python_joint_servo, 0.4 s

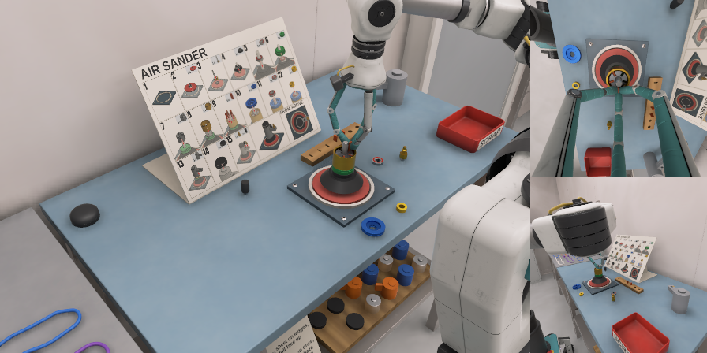R joints 101 57 -81 115 -83 100 -95, 447 -196 119, 4 1 -100, 89 -45 3, 1, tips 0 -9 199, 6 4 199, -4 2 199. Torso joints 282. Base. Camera -90 494 705, 60 -51 -62, -65 -76 -1
arm.servo_j([1.768, 1.000, -1.412, 2.007, -1.448, 1.742, -1.650])
arm.gripper.move(0.001)
arm.move_thumb(0.000, -0.009, 0.199)
arm.move_index(0.006, 0.004, 0.199)
arm.move_middle(-0.004, 0.002, 0.199)
torso.move(0.282)
base.move(0.000, 0.000, 0.000)

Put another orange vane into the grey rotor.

arm.gripper.move(0.011)
arm.move_thumb(0.000, -0.012, 0.199)
arm.move_index(0.010, 0.005, 0.199)
arm.move_middle(-0.010, 0.006, 0.200)
